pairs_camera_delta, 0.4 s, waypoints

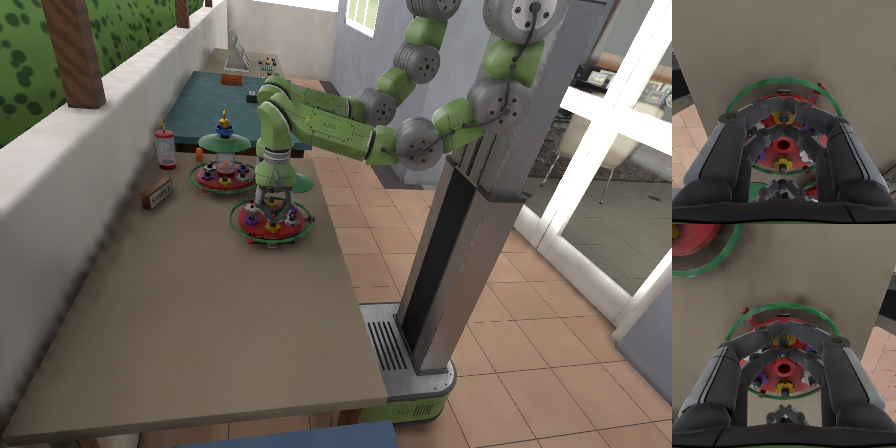R -184 -113 1057, -13 83 54, 98 1 22, 0, tips 18 -6 146, 18 7 146, -18 13 146, -18 -15 147. L -157 -24 927, -13 83 54, -98 -1 -22, 0, tips 18 6 146, 18 -7 146, -18 -6 146, -18 7 146. Base. Camera 611, 13 -83 -54

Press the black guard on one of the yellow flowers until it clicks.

R: position x=-4 y=+17 z=+11 rotation rx=+0.2 ry=+0.2 rz=+0.2 thumb thumb_x=+0 thumb_y=+2 thumb_z=-1 index index_x=+0 index_y=-4 index_z=-2 middle middle_x=+0 middle_y=-7 middle_z=-2 ring ring_x=+0 ring_y=+7 ring_z=-3 | L: position x=-4 y=+18 z=+12 thumb thumb_x=+0 thumb_y=-2 thumb_z=-1 index index_x=+0 index_y=+3 index_z=-2 middle middle_x=+0 middle_y=+2 middle_z=-1 ring ring_x=+0 ring_y=-4 ring_z=-2 | base forward=+0 left=+0 turn_left=+0.0
